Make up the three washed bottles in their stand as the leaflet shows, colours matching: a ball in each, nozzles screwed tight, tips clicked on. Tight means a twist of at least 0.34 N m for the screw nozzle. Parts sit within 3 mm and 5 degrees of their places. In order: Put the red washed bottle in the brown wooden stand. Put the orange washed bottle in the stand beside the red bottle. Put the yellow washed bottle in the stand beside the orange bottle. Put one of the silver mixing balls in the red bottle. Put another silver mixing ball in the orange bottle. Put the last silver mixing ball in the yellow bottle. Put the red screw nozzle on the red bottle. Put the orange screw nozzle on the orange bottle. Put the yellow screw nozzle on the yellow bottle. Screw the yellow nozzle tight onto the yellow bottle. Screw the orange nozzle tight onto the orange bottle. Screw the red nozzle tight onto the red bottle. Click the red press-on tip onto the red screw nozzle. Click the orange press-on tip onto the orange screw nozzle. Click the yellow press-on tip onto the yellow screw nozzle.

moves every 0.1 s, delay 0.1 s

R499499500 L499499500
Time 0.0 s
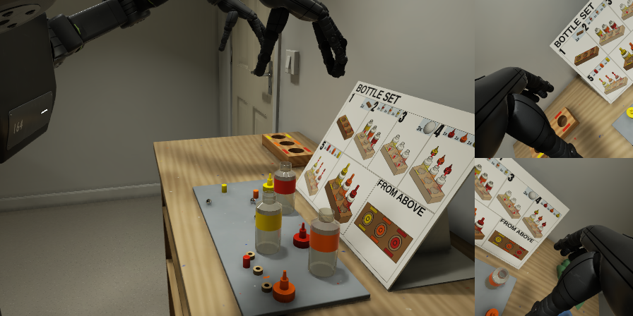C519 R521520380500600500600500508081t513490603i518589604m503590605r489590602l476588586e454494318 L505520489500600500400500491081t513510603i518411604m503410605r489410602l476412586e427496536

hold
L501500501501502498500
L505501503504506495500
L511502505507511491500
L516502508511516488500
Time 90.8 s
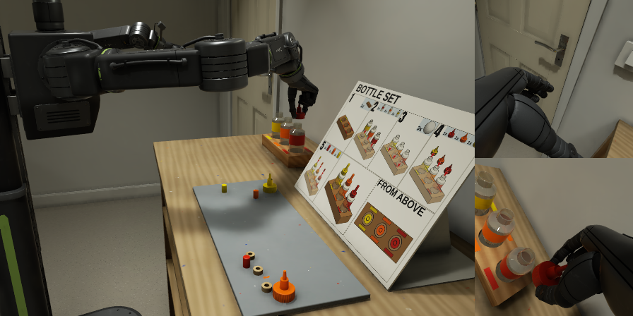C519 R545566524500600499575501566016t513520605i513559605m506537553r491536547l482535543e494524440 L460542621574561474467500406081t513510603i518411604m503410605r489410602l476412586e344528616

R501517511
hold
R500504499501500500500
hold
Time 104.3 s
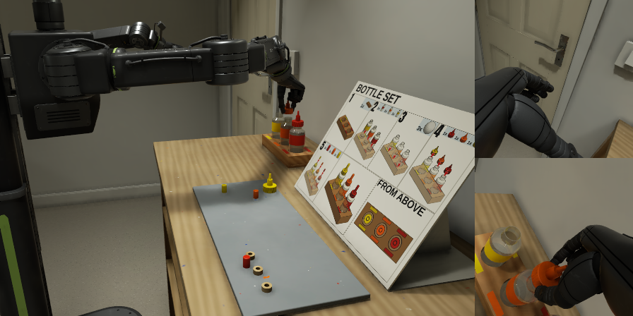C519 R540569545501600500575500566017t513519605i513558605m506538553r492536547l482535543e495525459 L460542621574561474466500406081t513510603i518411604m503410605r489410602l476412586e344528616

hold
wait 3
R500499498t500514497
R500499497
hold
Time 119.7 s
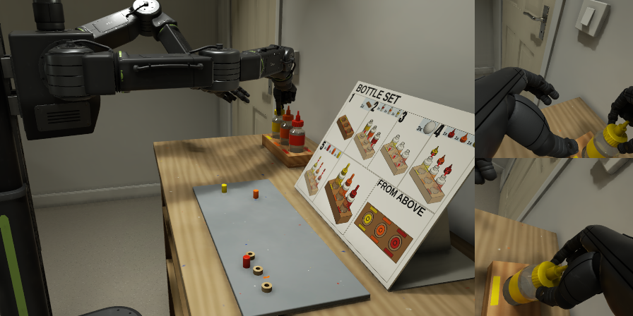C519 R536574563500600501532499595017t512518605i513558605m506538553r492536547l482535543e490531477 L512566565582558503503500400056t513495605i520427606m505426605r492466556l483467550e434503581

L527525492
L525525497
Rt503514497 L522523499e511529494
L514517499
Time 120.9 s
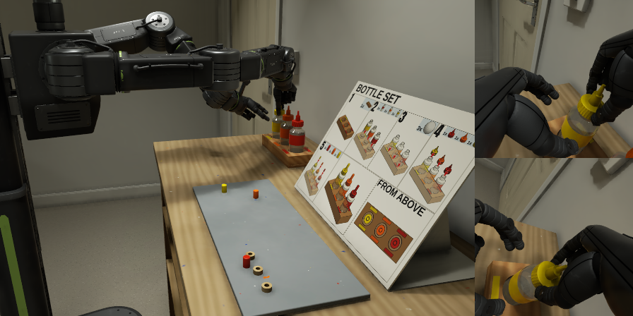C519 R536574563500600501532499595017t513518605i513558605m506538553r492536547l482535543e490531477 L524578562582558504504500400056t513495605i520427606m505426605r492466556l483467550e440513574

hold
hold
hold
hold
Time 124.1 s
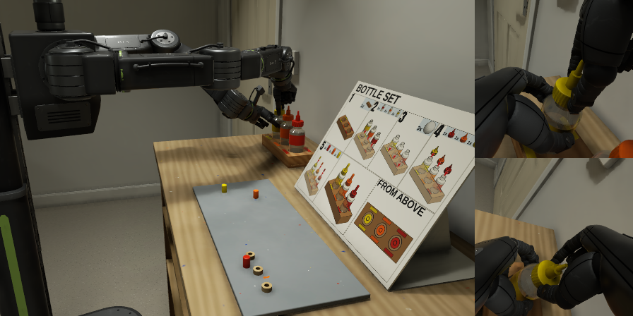C519 R536574563500600500546500589015t511521604i513558605m506538553r492536547l481535543e491529476 L535585563582557503504499400039t513486604i520434605m506434605r492466554l482467549e444526571

R497501500499560500500 L499502500t504460484i498522495m499522493r500500498l500500498
R498501500500567500500 Li498522494r500500498
R499501500500569499500 Lr500500498l501500498
R500500500500564499500t510537482i506461479 Lr500500498l501499498
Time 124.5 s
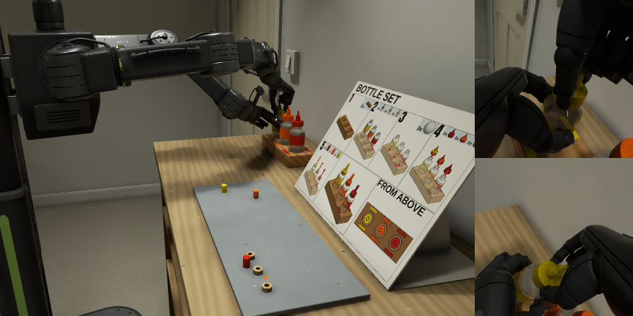C519 R536574563499600501596501528014t508521604i514558605m506538553r492536547l481535543e487523482 L535585563582557503504500400038t513486604i520435605m506434605r492466552l483467546e444527571

R499500500499555499500
R499501500499537499500 L499501500r500500498l500500498
R498501499t510538481
Lr500500498l500500498
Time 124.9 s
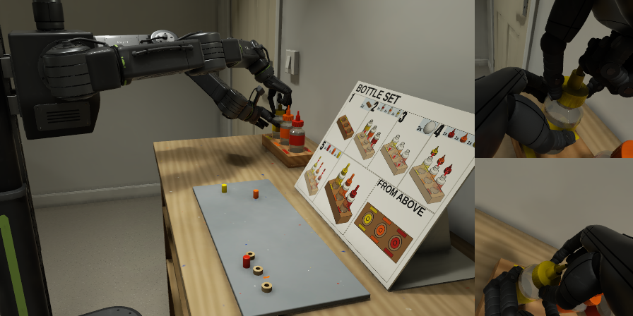C519 R536574563500600501599500488015t510521604i514558605m506538553r492536547l481535543e480524496 L535585563582557503504499400038t514486604i520435605m506434605r492466549l482467544e444527571

hold
hold
Lr500499499l500499500
hold
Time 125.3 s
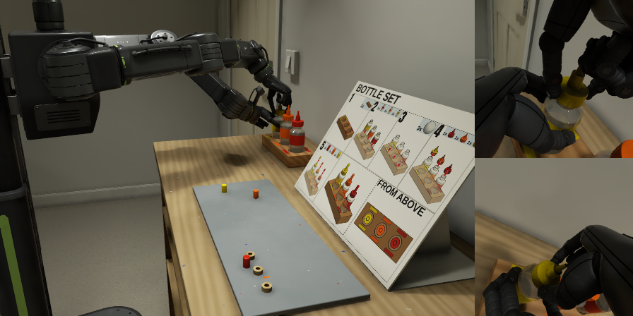C519 R536574563500600500599500487015t511521604i513558605m506538553r492536547l481535543e479525496 L535585563582557503504500400038t514486604i520435605m506434605r492466548l482466543e444527571

Rt505521493i502479493
R499501499500499500500t499500500i500499500
R499501499500498500500t500499500i501501500 Lr499499499l500499499
R499501499500497500500i501502500
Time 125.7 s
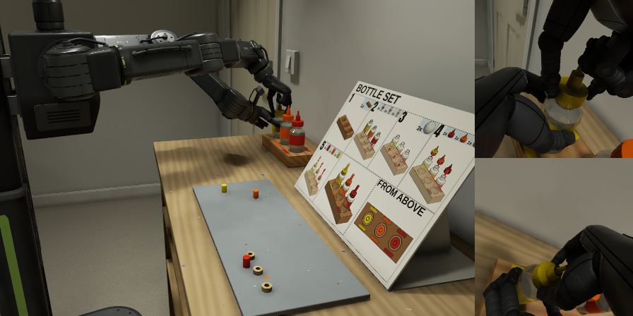C519 R536574563500600500599500488018t510517604i513559605m506538553r492536547l481535543e480524496 L535585563582557503504500400038t514486605i520435605m506434605r492465548l482465543e444527571

R499500500500490501500t500500499i500502500
R499500500500478501500t500499500i500502500
R499499499500464500500t501493500i500507500m500499504r500499503l500499503
R498499498500450500500t502493500m500500505
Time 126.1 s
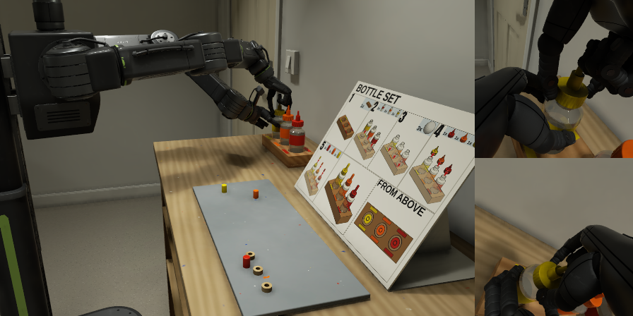C519 R536575563500600500600500509022t511515604i513563605m506537553r492536547l481535543e484524490 L535585563582557503504499400038t514486605i520435605m506434605r491464547l482465542e444527571

R498499498500441500500t502496500i500503500m500500505r500499506l501498505
R498499499501437500500t501500500m500500505r500499504l501500503
R499498499501435500500m500500502r500500503l500500502
R499498499501435500500t500502500m499500502r500500502l500500501
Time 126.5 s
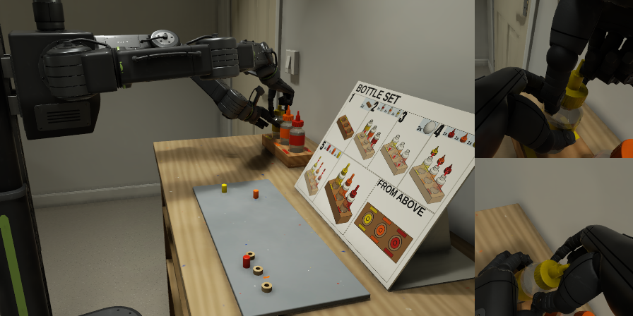C519 R535575563499600498572502570027t513512604i513566605m506537559r492534553l482534548e490527477 L535585563582557504505500400038t514486605i520435605m506434605r491464547l482465542e444527571

R500498500502439500500m499500503l500500501
R500498500502446500500l500500501
R499500500502459500500m500500504r500500501
R497501500502475499500m500500501r500499501l501499501
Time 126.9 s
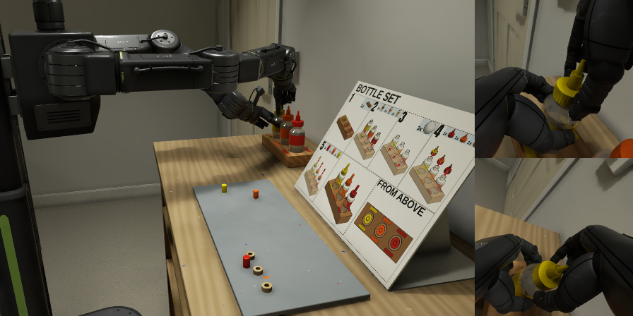C519 R536574563499600499517501599026t513513604i513566605m505537563r492534554l482534549e488532482 L535585563582557503504500400038t514486605i520435605m506434605r491464547l482465542e444527571

Rl501499501
hold
hold
Lt502460483i498521495m499521493r500499500
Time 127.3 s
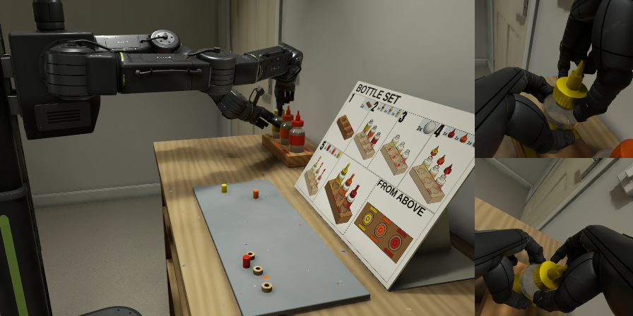C519 R536574563500600501507499600026t513513604i513566605m505537563r492534555l482533550e487533484 L535585563582557503504500400038t514486605i520435605m506434605r491464547l482465542e444526571

R498499499m501500500
hold
hold
hold
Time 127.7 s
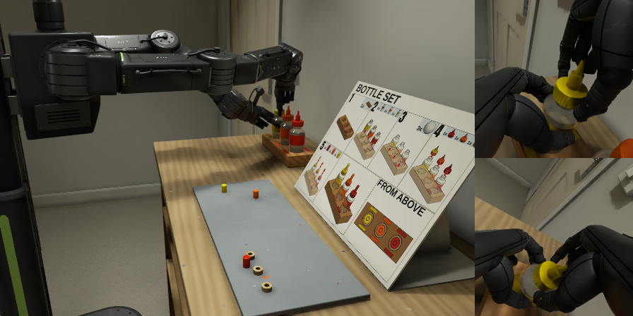C519 R536574563500600500507500600026t513513604i513566605m506537563r492534555l482533550e487533484 L535585563582557503504500400038t514486604i521435605m506434605r491464547l482465542e444526571

hold
Rt500505500i499495500
R498499499500501500500
Ri500495500m499500500
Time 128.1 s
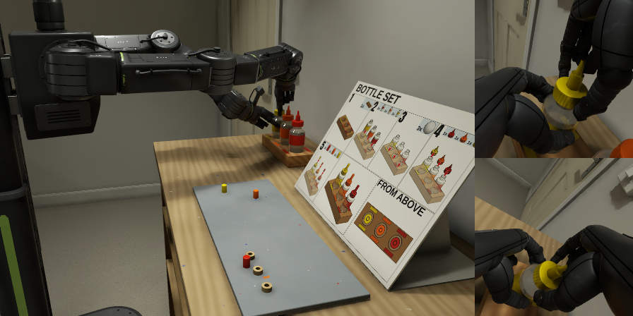C519 R536574563500600500507500600021t513516604i512562605m506537563r492534555l482533550e487533484 L535585563582557503504499400038t514486604i521435605m506434605r491464547l482465542e444526571

R498500499500503500500t500504500i500495500
R499500499500514500500i500497500
R499500499500528500500t500503500i500500499e510493478
R499499499500544500500t501506499i501492498m500500499
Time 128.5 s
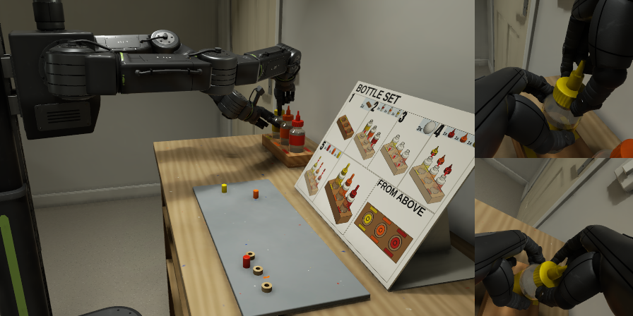C519 R536574563500600500520500598018t512518604i513561605m505537563r492534555l482533550e489532480 L535585563582557503504499400038t514486604i521435605m506434605r491464547l482465542e444526571

R498500499500555500500t502514497i502483496m500500497r500500498l500500498
R498500500501562501500t503521494i503477493
R498500501501564500500m500500497r500500497
R499500501501565500500t504521494i503478493m500500497l501500498e485486534
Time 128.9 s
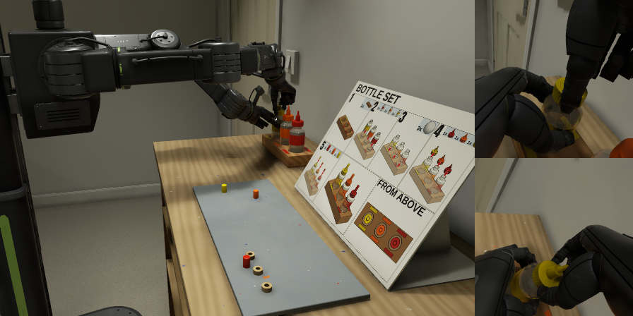C519 R536575562499600499576501565015t511520604i513559605m505537559r492534553l482533548e490526477 L535585563582557503504499400038t513486604i521435605m506434605r491464547l482465542e444526571

R499499501500565499500r500500498
R500499500500559499500m500500497r500500498l501500498
R499499500500550499500r500500498l500500498
R498499500499533499500
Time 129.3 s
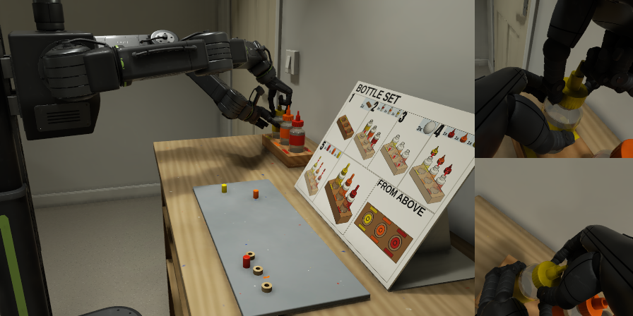C519 R536574563499600501600501498016t511519604i513558605m505537556r492533550l483533545e483524491 L535585563582557503504499400038t514486604i521435605m506434605r491464547l482465542e444527571

Rt505522493m500500498r500500498l500500498
hold
hold
R498500499500501500500t505522493i503480494m500501498r499501499l500501499
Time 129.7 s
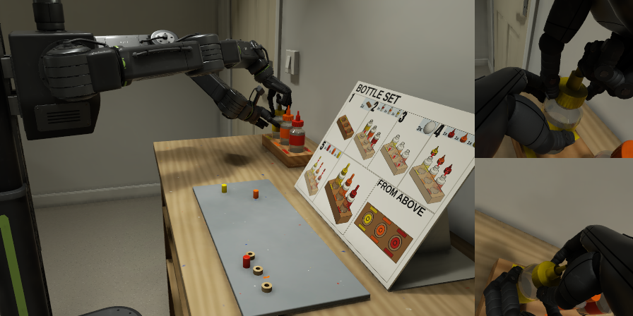C519 R536574563500600500599500489016t511519604i513558605m505537554r492533549l482533544e479525496 L535585563582557503504499400038t514485604i521435605m506434605r491464547l482465542e444527571

hold
hold
hold
Ri503479493r500501499l500501500
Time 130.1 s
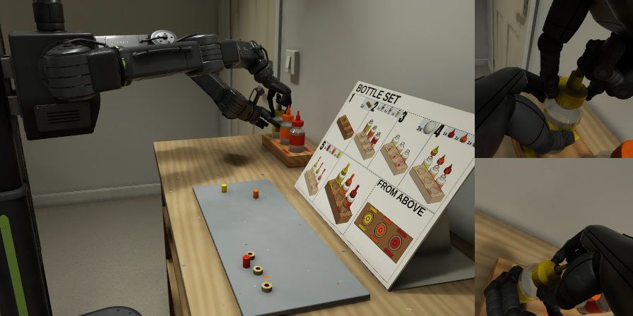C519 R536574563500600500599500488016t512520604i513559605m505538552r491534548l482534543e479525496 L535585563582557503504499400038t514485604i521435605m506434605r491464547l482465542e444527571

Rt503511498i501489498
R499500499500499500500t499500500i499500500r500499500l500499500
R499500499500498500500t500499500i500501500r500499501l500499500
R500500499500497500500t500499500i500501500
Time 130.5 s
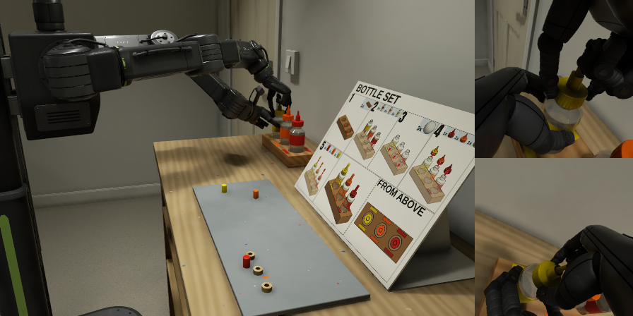C519 R536574563500600500599500489019t511518604i512560605m505538552r492534548l482534543e480525496 L535585563582557503504499400038t513486604i521435605m506434605r491464547l482465542e444527571

R499499499500491500500t501499500i501502500
R499499499500479500500t501498500i500502500
R499499499500464500500t501495500i500505500m500499504r500500502l500500502
R499500499501450500500t501496500i500504500m500498506r500501504
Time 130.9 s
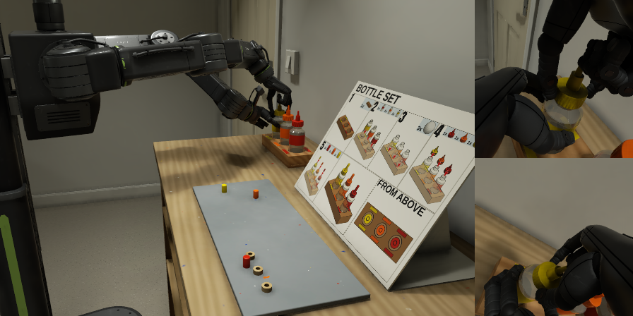C519 R536574563500600499600500509022t512515604i513563605m505538553r492534549l482534544e484524490 L535585563582557503504499400038t513486604i521435605m506434605r491464547l482465542e444527571

R498500498501442500500m500499507r500500504l501499505
R498499499501437500500m500500503
R499498499501436500500m500500502r500500502l500500503
R500499499501435500500m500500503r500500502l500500502
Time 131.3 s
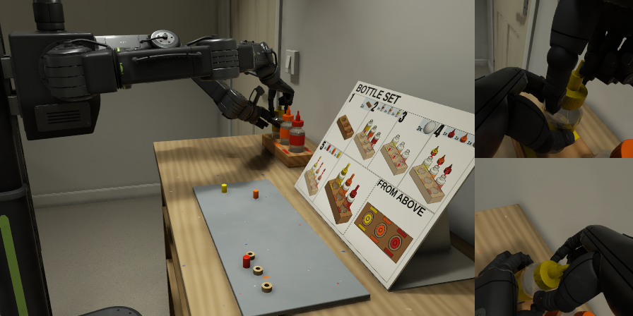C519 R535574563499600499565502576026t512513604i513566605m505536559r492534553l482533549e490527477 L535585563582557503504499400038t513485604i521435605m506434605r491464547l482465542e444527571

R500499499502439500500
R500499500502446500500m500501504r500500502
R498500500502459500500
Rm500500501
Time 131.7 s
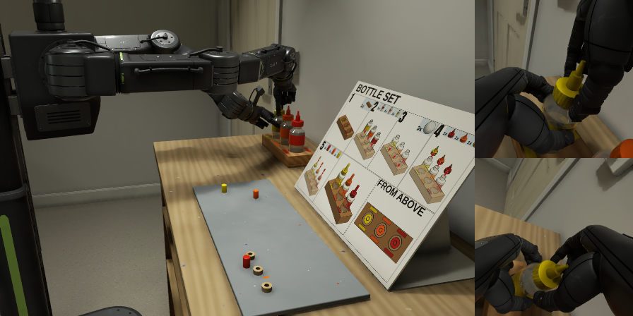C519 R536574563499600499516501599026t512513604i513566605m505537563r492534555l482533550e488533482 L535585563582557503504499400038t513486604i521435605m506434605r491464547l482465542e444527571

R497500499501489499500m500500499
R498500499
hold
hold
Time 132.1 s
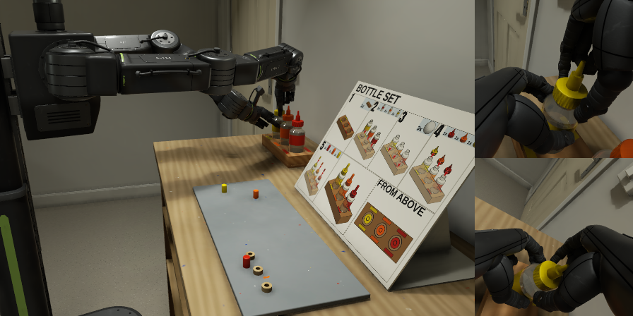C519 R536575563500600500507500600026t512513604i513566605m505537563r492534556l482533550e487533484 L535585563582557503504500400038t513486604i521435605m506434605r491464547l482465542e444527571

hold
hold
hold
R497499498 Lt504460484i497522495
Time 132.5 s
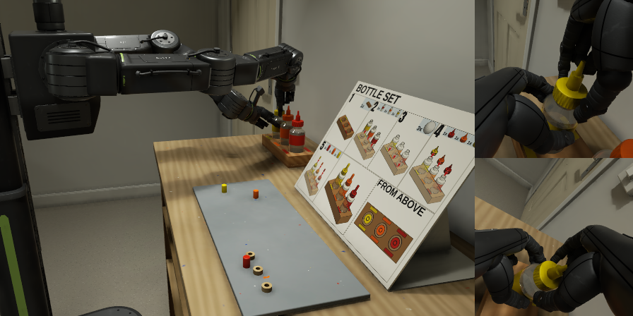C519 R536575563500600500507500600026t512513604i513566605m505537563r492534556l482533550e487533484 L535585563582557503504499400038t513486604i521435605m506434605r491464547l482465542e444527571

hold
hold
hold
hold
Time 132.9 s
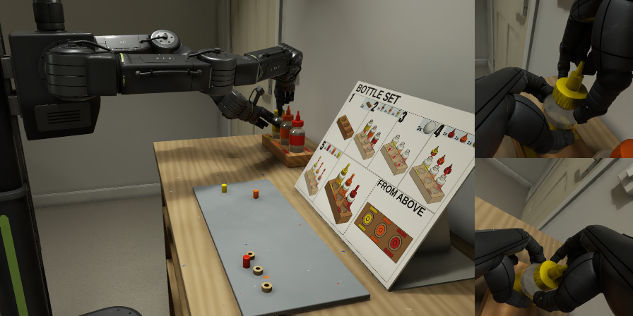C519 R536574563500600500507500600026t512513604i513566605m505537563r492534556l482533550e487533483 L535585563582557503504500400038t514486604i520435605m506434605r491464547l482465542e444527571

hold
hold
hold
hold
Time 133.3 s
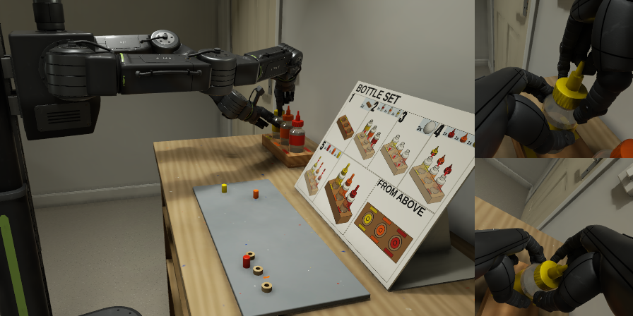C519 R536574563500600500507500600026t512513604i513566605m505537563r492534556l482533550e487533483 L535585563582557503504500400038t514486604i520435605m506434605r491464547l482465542e444527571

Rt500503500i499497500
R498499499500501500500t500505500i499495500
Ri500495500
R498499499500503500500t500504500i500494500
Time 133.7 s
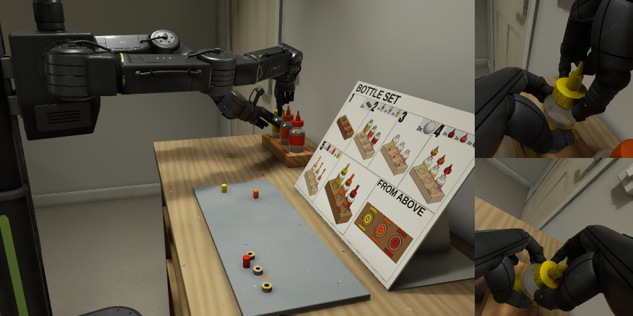C519 R535574563500600500507500600021t512516604i512562606m505537563r492534556l482533550e487533483 L535585563582557503504500400038t514486604i520435605m506434605r491464547l482465542e444527571

R498499499500514500500t500504500i500499500
R498499499500528500500t500504500e510494477
R499500499500544500500t500504500
R498500499500555500500i501493499
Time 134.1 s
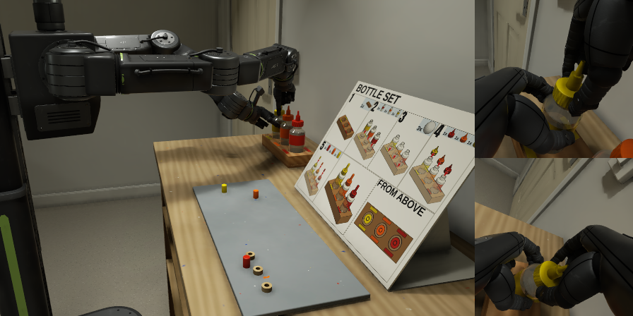C519 R536574562500600499533501594018t512520604i513562606m505537563r492534556l482533550e490531477 L535585563582557503504500400038t514486604i520435605m506434605r491464547l482465542e444527571

R498500500501561500500t502511497i502484496m500500498r500500498l500501499
R499500500501564500500t503518495i503476493m500500497l501500498
R499500501501565499500t504520493i503475492r500500497l501500498
R500499500500565499500t504520494m500500497l501500498e478492544
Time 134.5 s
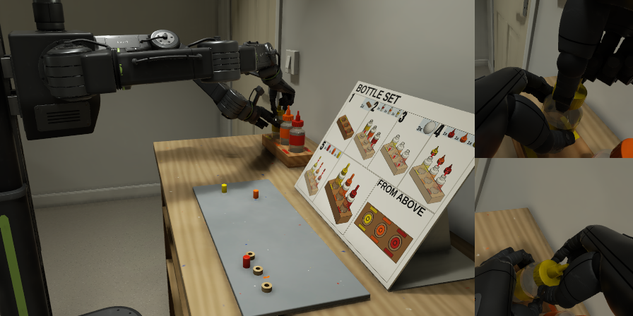C519 R535575562499600500586501550015t511521604i513560605m505537560r492534553l482533548e489526479 L535585563582557503504500400038t514486604i520435605m506434605r491464547l482465542e444527571

R499499500500559499500r500500498l500500498
R499499500500550499500m500500497r500500498l500500498
R498499500499533499500t504522493i502478493r500500498l500500498
hold
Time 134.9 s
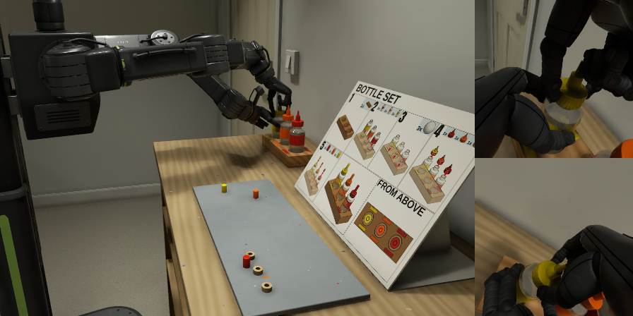C519 R536575563499600501600501494015t512520604i513559605m505537557r492534551l482533546e481525493 L535585563582557503504500400038t514486604i520435605m506434605r491464547l482465542e444527571

Ri503479493m500500498r500500498l500501498
Rt503515496i502485496m500500498r500500498
Rt503510498i502491498m500500498r500501498
Rm500500498l500501499
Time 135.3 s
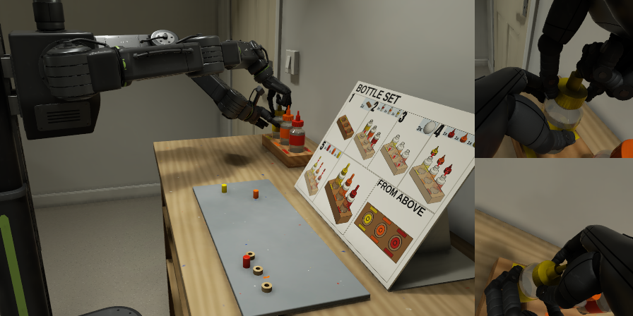C519 R536575563500600500599500489016t513519604i512559605m505537554r492534548l482534544e480526496 L535585563582557503504500400038t514486604i520435605m506434605r491464547l482465542e444527571

Rt502510498m500501498r500501499 Lt502460483i498522494
Rt501506499i501494499m500500499
R499500499500499500500t500501500i500499500m500500501r500499500l500499500
Rt500499500i500501500
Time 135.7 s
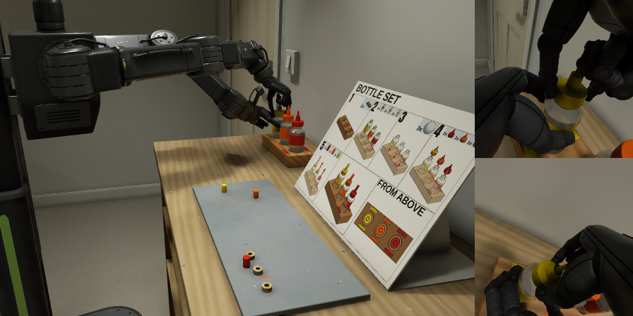C519 R536575563500600500599500489018t513518605i513561606m505537554r492534548l482534543e480526496 L535585563582557503504500400038t514486604i520435605m506434605r491464547l482465542e444527571

R499499499500498500500t500499500i499501500
R499499499500492500500t500498500i499502500
R499499499501480500500t500498500i500502500
R499500499501465500500t500495500i500505500m500499503r500500503l500500501
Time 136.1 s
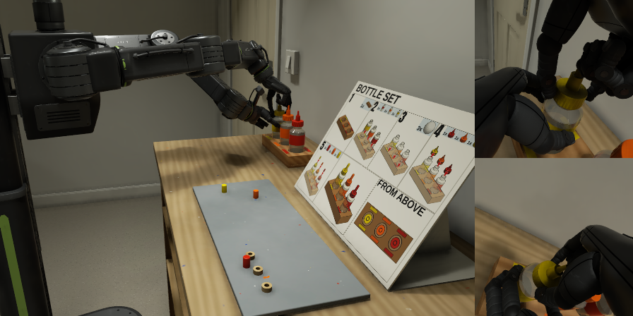C519 R536575563500600500600500502021t513516605i512563606m505537554r492534548l482534543e482525493 L535585563582557503504499400038t514486604i520435605m506434605r491464547l482465542e444527571

R499500499501451500500i500503500m500500505l501499504e524499457
R498499499500442500500t500497500i500502500m500500505r500499503l500500503
R498498499501438500500t500499500m500500505r500501503l500500502
R498498499501436500500m500500502r500501503l500500501
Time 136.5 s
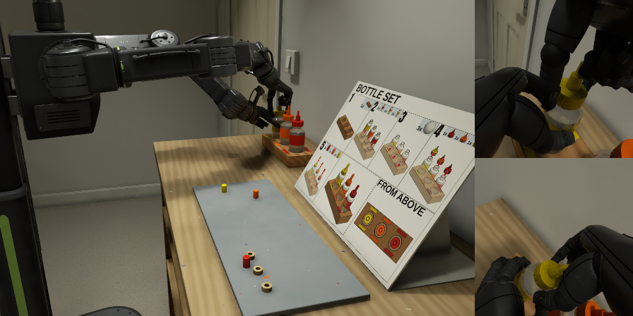C519 R535575563499600499584501554026t513513605i512566606m505537560r492533552l482533546e489526479 L535585563582557503504500400038t513486604i520435605m506434605r491464547l482465542e444527571

R499499499502435500500m500500503r500501503l500500501
R500499499502438499500m500500503l500500501
R501499500502446499500l500500501
R499500500502458499500r500500501l500500501
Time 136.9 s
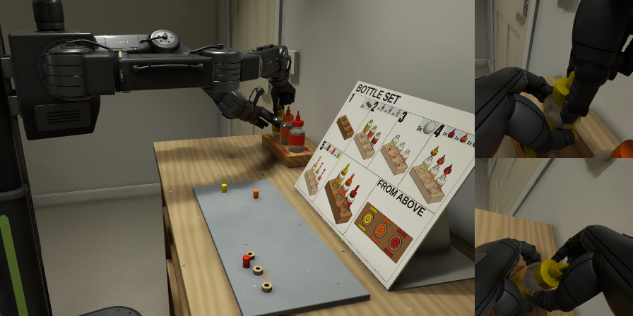C519 R536574562500600499529501596026t512513605i512566606m505536563r492534555l482533548e490532478 L535585563582557503505500400038t513486604i520435605m506434605r491464547l482465542e444527571

R498500501501474500500m500501501l501500502
R497500500
hold
hold
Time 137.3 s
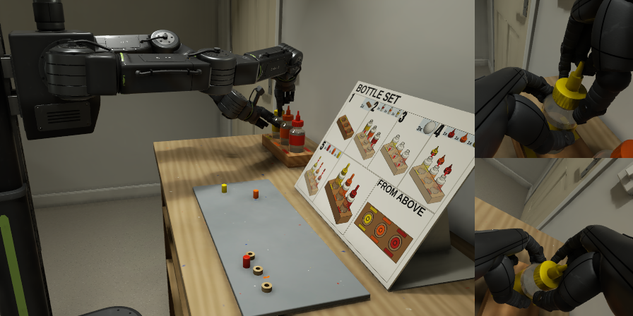C519 R535575563499600500507500600026t512513605i512566606m505537563r492534555l482533550e487533484 L535585563582557503504499400038t513486604i520435605m506434605r491464547l482465542e444527571

hold
R498500499
hold
Rm500500499
